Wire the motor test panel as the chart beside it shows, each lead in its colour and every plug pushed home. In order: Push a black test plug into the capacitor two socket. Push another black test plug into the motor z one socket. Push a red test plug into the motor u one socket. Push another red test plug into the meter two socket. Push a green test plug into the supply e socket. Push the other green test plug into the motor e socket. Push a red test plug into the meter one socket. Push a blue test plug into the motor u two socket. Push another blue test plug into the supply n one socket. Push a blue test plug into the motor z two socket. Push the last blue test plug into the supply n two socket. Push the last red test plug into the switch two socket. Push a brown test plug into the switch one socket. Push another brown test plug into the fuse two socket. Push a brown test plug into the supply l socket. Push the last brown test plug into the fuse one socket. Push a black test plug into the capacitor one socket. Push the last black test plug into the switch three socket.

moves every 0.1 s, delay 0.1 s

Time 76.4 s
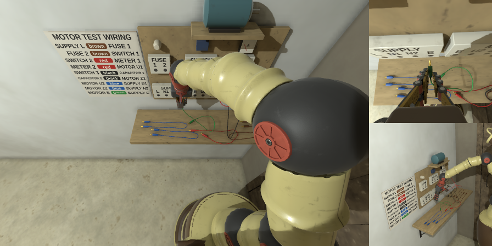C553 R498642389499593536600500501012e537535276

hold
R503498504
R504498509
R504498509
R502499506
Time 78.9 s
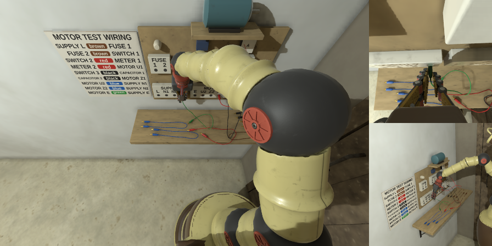C553 R499640397499594535600500501012e536536282

R501499501501499500515
R501499501501499500509
hold
hold
R501499500
hold
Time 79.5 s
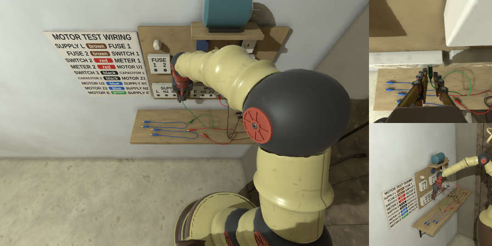C554 R499640397499594535600500502021e536536281

R501493495
R501488491500499500500
R503482487500495499504
R507479481500490497500
R510482481499485496500
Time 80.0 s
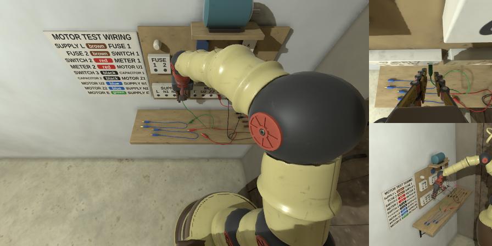C554 R499635393499593536600499507021e539534275

R512490485499483495500
R513498491499482495500
R514502495499481495500
R514503497499481495500
R514503497499481495500
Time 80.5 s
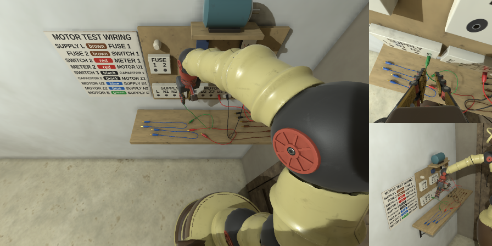C553 R505633388496594534592491538025e542533271

R514504497500482495500
R513504498500482495500
R513505498500481495500
R513506499500481495500
R513506500500481496500
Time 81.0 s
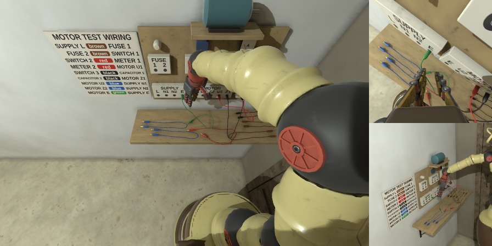C553 R511636387493595531573484566025e543533271

R512506501500481496500
R512506501501481496500
R511507501501482496500
R511506502501482496500
R511506503501481496500
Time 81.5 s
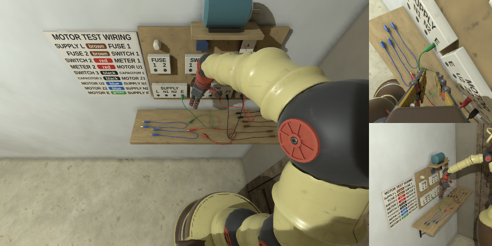C553 R517640388490595528546479586025e544534274

R512507503501481496500
R512507503502481496500
R511507504502481496500
R510508504502481496500
R510509503501481496500
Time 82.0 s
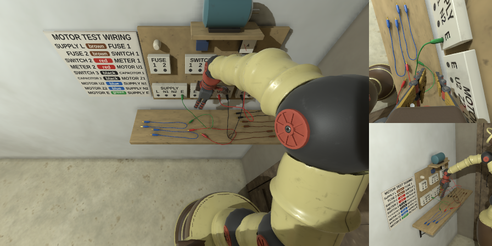C553 R522644390487596526513475596025e545535278

R510509503502481497500
R510509503502481497500
R510510502502481497500
R508511502502481497500
R508512501502481497500
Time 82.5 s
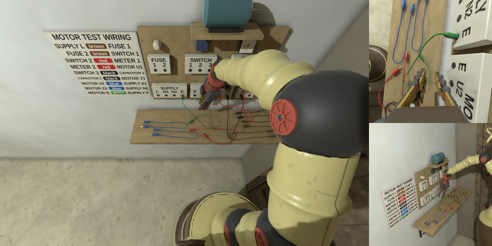C554 R527650392483596524478473594025e546537282

R507514499502481497500
R506516498503481497500
R502520495503482497500
R497526492503482497500
R488528489502483498500
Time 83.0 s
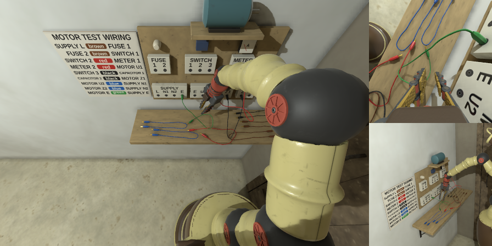C554 R528660392481596522447471580025e546540287

R477527490502486498500
R473520492502491499500
R477512495501495499500
R487504497501497500500
R495500499
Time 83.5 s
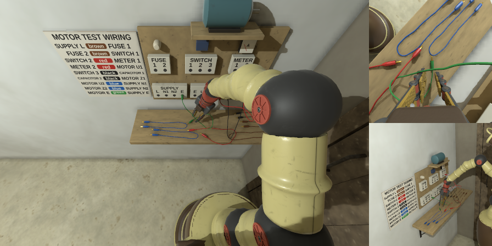C554 R518671388480596520432472567025e543542290

hold
hold
hold
hold
hold
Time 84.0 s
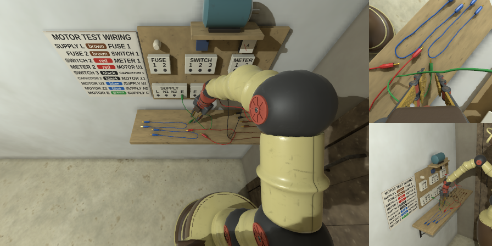C554 R517672388479596520431471567025e543543290

hold
hold
hold
hold
hold
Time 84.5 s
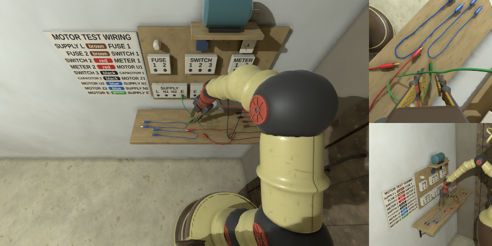C554 R517672388479596520431471567025e543543290

R499503500
R497508501500499500500
R496512502500498500500
R496513503500498501500
R497512502
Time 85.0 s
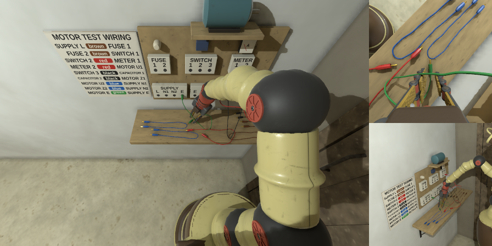C554 R515675389479596520430471566025e542545294

R499510501
R500506500
R501504499
R500504499500500500500
hold
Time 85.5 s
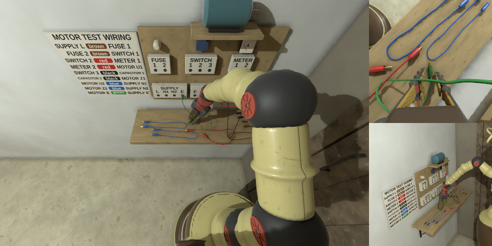C553 R514679390478596520430470565025e542546296

R500504500500500500476
hold
hold
hold
hold
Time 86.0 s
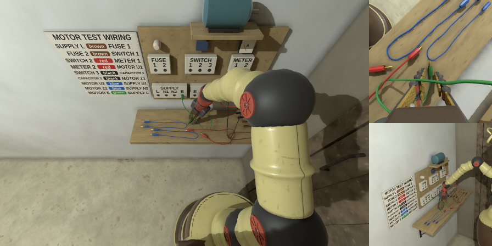C553 R514679390479596519430472565022e541546297

hold
R500501499
hold
hold
hold
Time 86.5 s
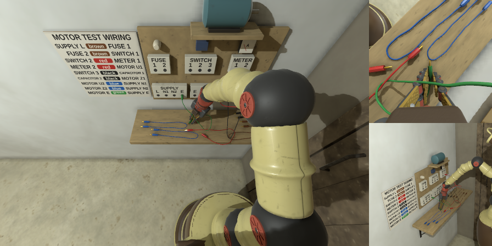C553 R514680390479596520430471565012e541546297

hold
hold
R505492499499504501500
R511483499499508501500
R517474499499513502500
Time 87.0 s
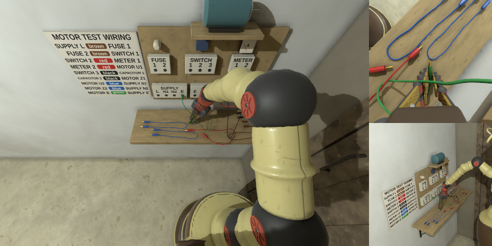C554 R517677390479596520434471569012e543545294

R519473497498516502500
R518477496497519502500
R516482497497520502500
R513485498497520503500
R511485498497519503500
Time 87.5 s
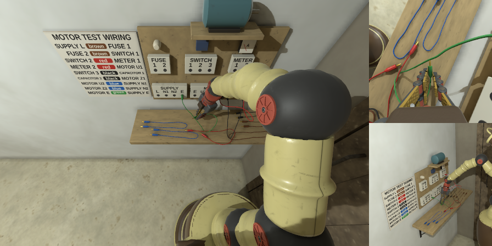C554 R524667389482596523461472588012e545540287

R509484497497519503500
R507484496498520503500
R506485496498520503500
R504485497498520503500
R504485497498519503500
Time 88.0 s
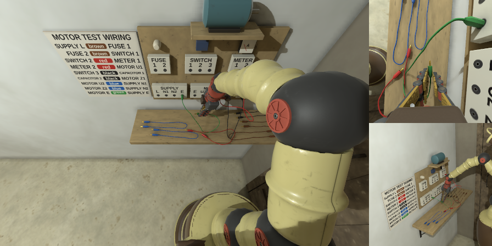C553 R528660388485596525496474597012e546538282

R503486496498519503500
R502485496499520503500
R501485496499520504500
R500485496499519504500
R500486496498519504500
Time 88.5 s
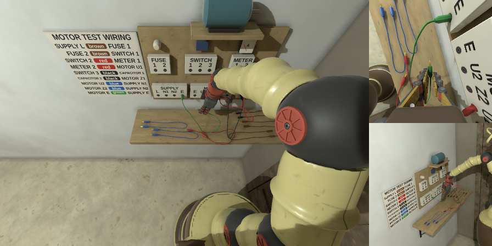C553 R528653386488595527531477592012e546535276

R499486496499520504500
R499486496499520504500
R498486496500519504500
R498486496500519504500
R497487496499520505500
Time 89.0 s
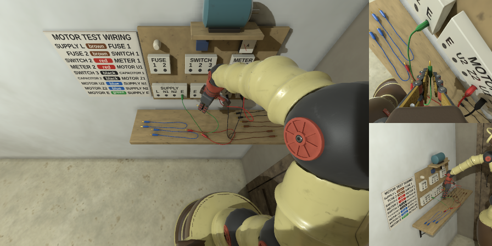C553 R527646385492595530562481576012e546533271

R496487496499520505500
R496488497500519505500
R495489497500519504500
R493490497500519505500
R492490497500519505500
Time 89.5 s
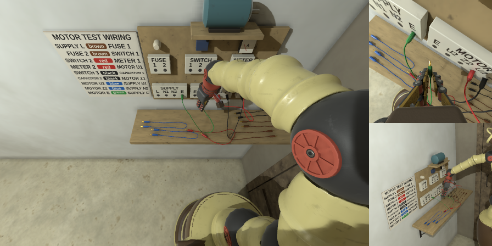C553 R524641384495595532586488550012e545532267

R492490497501520505500
R491491497501520505500
R489494499501519505500
R488497502501519506500
R490504508501517505500
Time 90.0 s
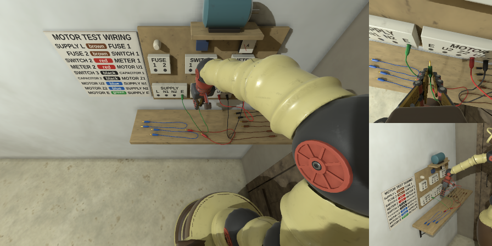C553 R518638384498594535599496516012e544532266

R492509513501515505500
R496510513500510503500
R499507510501505502500
R501503505501502501500
hold
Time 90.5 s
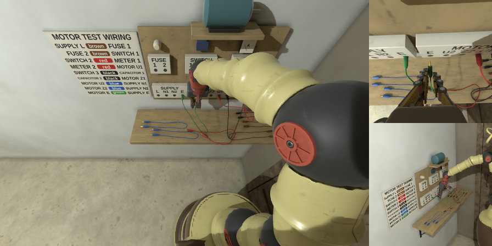C554 R516643389500594535600500501012e542534272

R501498499
hold
hold
R502499503
R503498507
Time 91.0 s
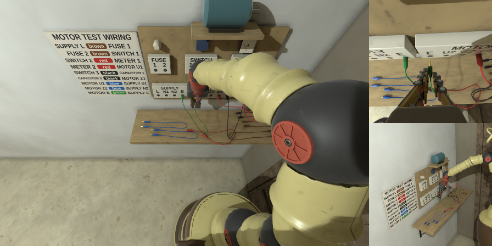C553 R516643390500593535600500500012e542534273

R502498508500499500500
R501498506
R501498503
R501497502
R501494502
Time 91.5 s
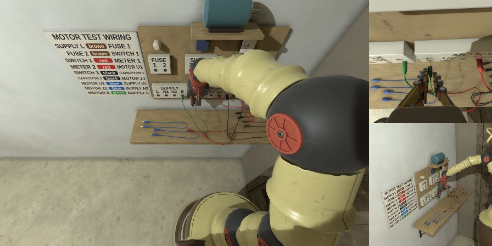C553 R516643393499594535600500501012e542534276

R501493501
R501491500
R501489501
R501489502
R501490503
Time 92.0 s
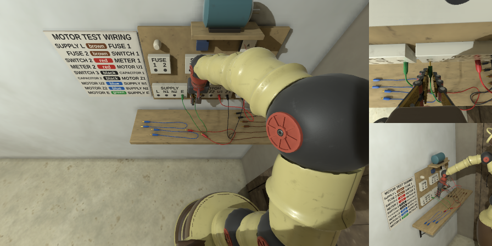C553 R516640393499594534600500501012e542534276

R501493504
R501496506
R501497507
R501497508
R501497510
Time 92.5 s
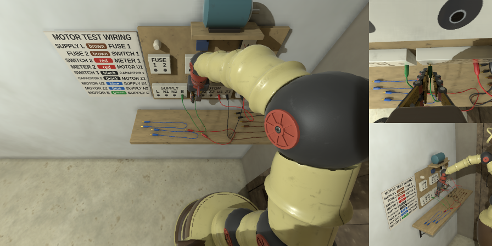C553 R516639396500594534600500501012e541534278

R501497511
hold
hold
R500498504
R501498501
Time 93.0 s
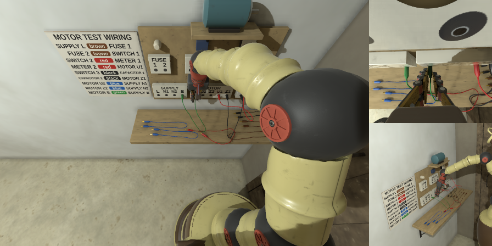C553 R516639397500594533600500501012e541535281

R501498500
R501498500
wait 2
R501498500501500500515
R501498500501500500509
hold
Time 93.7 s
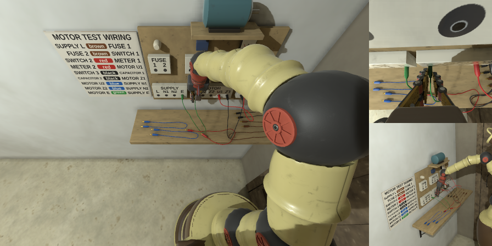C553 R516639396500594534600500501012e541535278

hold
hold
hold
R501494496
R501488491500499500500
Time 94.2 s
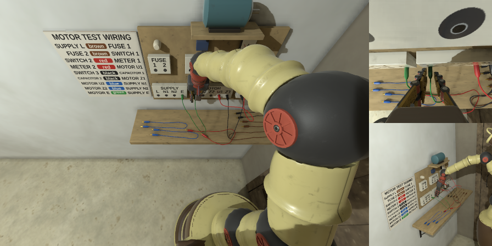C554 R516639396500594535600500501021e542534277

R500482482500496499504
R499480471499491497500
R498485466497486494500
R497496468496483493500
R497508471496482493500
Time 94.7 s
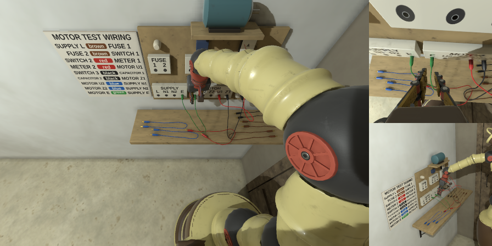C553 R515632385500594533599494516021e544531266

R497515472496481493500
R497518472496481493500
R497522470495481494500
R496528470495481494500
R497533471496481494500
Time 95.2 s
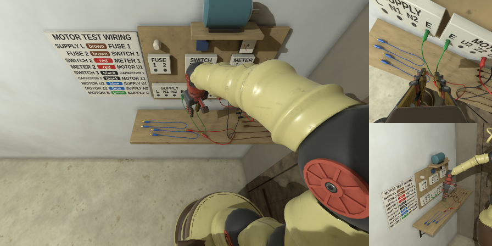C553 R513642370501596527586485548025e545532262

R497534475496481495500
R498531481496481495500
R499526488496481495500
R500523492495481495500
R500520496495481496500
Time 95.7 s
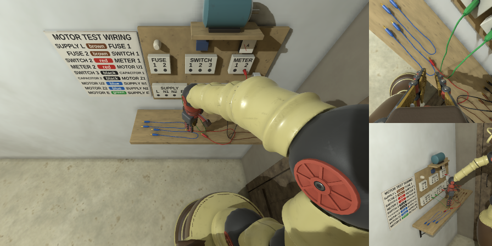C553 R511658361503598521563482576025e542533266

R500518500496481496500
R501518507496481497500
R503518517496483497500
R505516522497487498500
R505512520499492499500
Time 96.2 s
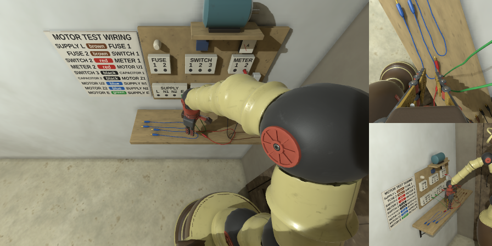C553 R512669365504599514534486593025e538537279

R503505513
R502500505501499500500
hold
hold
hold
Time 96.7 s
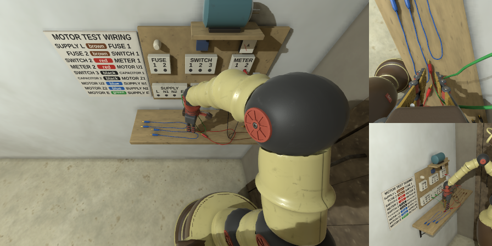C553 R513671370504599513529486595025e537538282

R501503500
R502508500500499500500
R502512501
R502513501500499500500
R502512501
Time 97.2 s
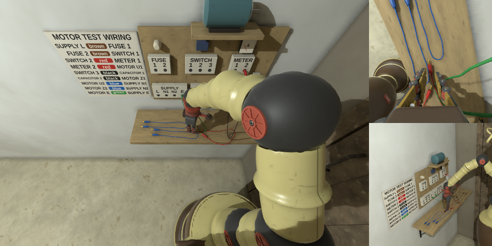C553 R513676370504599513528486595025e536540285

R502509500
R501506500
R501504499
R501502499
R501501499500500500475
